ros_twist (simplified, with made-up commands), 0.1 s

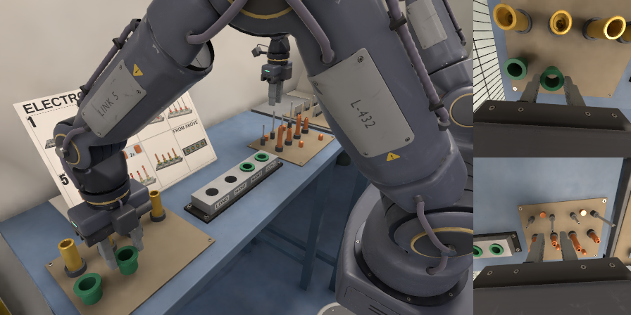R 549 -205 142, 0 0 -100, 0 -100 0, 26. L 443 432 57, 1 0 -100, 0 -100 0, 41. Base. Camera 73 574 448, 55 -67 -50, -77 -64 0

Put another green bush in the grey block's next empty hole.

right_twist: {linear: {x: 0.000, y: 0.000, z: 0.000}, angular: {x: 0.00, y: 0.00, z: 0.00}}
right_gripper: {position: 0.026}
left_twist: {linear: {x: 0.002, y: -0.093, z: 0.131}, angular: {x: 0.00, y: 0.00, z: 0.00}}
left_gripper: {position: 0.028}
cmd_vel: {linear: {x: 0.000, y: 0.000}, angular: {z: 0.00}}
